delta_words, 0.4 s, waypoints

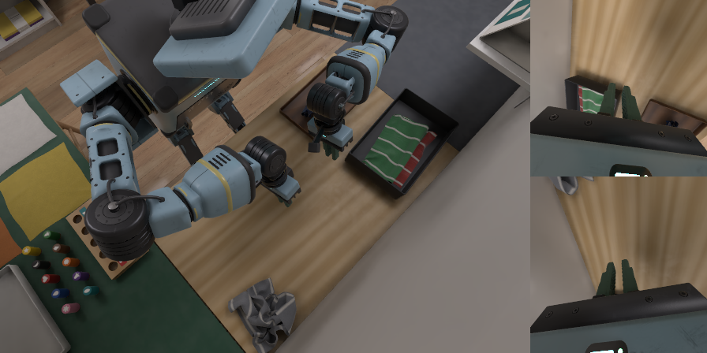R 53 813 214, 26 94 -22, -70 34 62, 13. L 191 815 352, 24 94 -23, -70 33 64, 13. Base. Camera 1004, 0 94 33, 100 0 0

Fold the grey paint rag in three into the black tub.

R right 0 L right 0 B502438500
